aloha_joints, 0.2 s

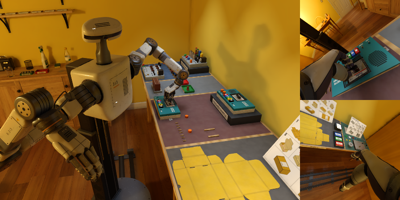R joints -50 71 96 119 93 -98 10, 326 -502 422, 0 0 -100, 100 0 0, 96, tips 15 -12 123, 21 106 124, 4 106 125, -13 107 122, -28 104 102. L joints 66 103 -103 102 -73 86 27, 179 538 82, 1 0 -100, 82 57 1, 7, tips 15 -35 124, 24 -58 125, 6 -57 125, -10 -43 56, -22 -42 50. Torso joints 749. Base. Camera 731 -831 891, -41 78 -48, 90 44 -5
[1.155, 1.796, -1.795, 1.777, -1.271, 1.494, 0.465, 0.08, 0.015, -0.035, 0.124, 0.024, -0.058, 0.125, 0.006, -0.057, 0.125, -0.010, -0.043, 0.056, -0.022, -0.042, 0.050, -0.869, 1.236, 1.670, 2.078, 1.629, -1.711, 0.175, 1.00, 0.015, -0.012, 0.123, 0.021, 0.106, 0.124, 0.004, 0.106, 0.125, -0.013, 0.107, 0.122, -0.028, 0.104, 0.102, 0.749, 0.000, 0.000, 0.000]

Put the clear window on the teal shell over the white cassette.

[1.146, 1.790, -1.808, 1.769, -1.271, 1.476, 0.460, 0.00, 0.017, -0.047, 0.120, 0.023, -0.052, 0.123, 0.006, -0.051, 0.122, -0.010, -0.043, 0.056, -0.021, -0.041, 0.051, -0.869, 1.235, 1.670, 2.078, 1.629, -1.712, 0.175, 1.00, 0.015, -0.012, 0.123, 0.021, 0.106, 0.124, 0.004, 0.106, 0.125, -0.013, 0.107, 0.122, -0.028, 0.104, 0.102, 0.749, 0.000, 0.000, 0.000]
